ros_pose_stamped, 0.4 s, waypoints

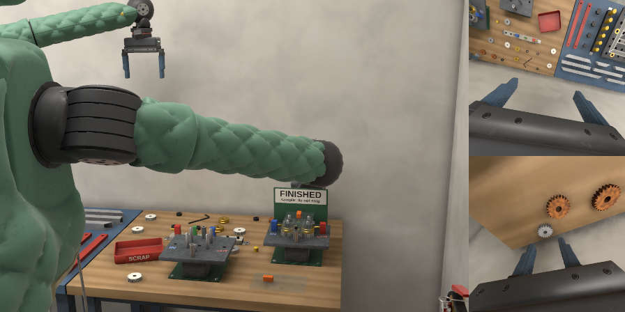R 1013 -561 55, 36 -7 -93, 18 98 0, 44. L 902 -17 538, 0 0 -100, 0 100 0, 110. Base. Camera -766 -657 718, 95 19 -26, 19 -98 -3
right_pose: {position: {x: 1.0128, y: -0.5608, z: 0.0552}, orientation: {x: 0.087, y: 0.979, z: -0.017, w: 0.184}}
right_gripper: {position: 0.0444}
left_pose: {position: {x: 0.9019, y: -0.0173, z: 0.5381}, orientation: {x: 0.000, y: -1.000, z: -0.001, w: 0.002}}
left_gripper: {position: 0.1100}
base: {forward: 0.0000, left: 0.0000, turn_left: 0.000}

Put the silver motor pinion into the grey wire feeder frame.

right_pose: {position: {x: 1.0131, y: -0.5616, z: 0.0169}, orientation: {x: 0.087, y: 0.978, z: -0.017, w: 0.187}}
left_pose: {position: {x: 0.9005, y: -0.0167, z: 0.5393}, orientation: {x: 0.000, y: -1.000, z: -0.001, w: 0.001}}
base: {forward: -0.0001, left: 0.0000, turn_left: 0.000}
